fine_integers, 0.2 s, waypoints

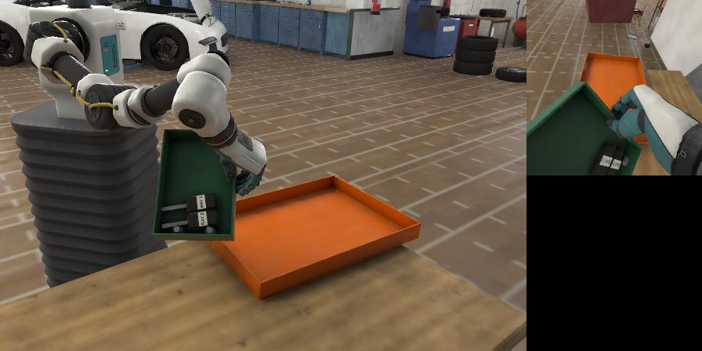R 567 -411 169, -32 33 -89, 88 44 -16, 0, tips 15 39 124, 19 54 125, 4 52 125, -12 48 121, -28 51 110. Camera 789 -1182 539, -19 89 -41, 98 22 2
56698,-41088,16925,-14493,-22496,-1425,0,1474,3923,12357,1940,5376,12459,375,5180,12468,-1235,4780,12127,-2785,5095,10961

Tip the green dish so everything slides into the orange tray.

58893,-38224,18618,-15236,-20862,-2916,0,1290,7239,10558,1940,3582,11662,476,4205,11945,-1160,4422,11974,-2777,5092,10961
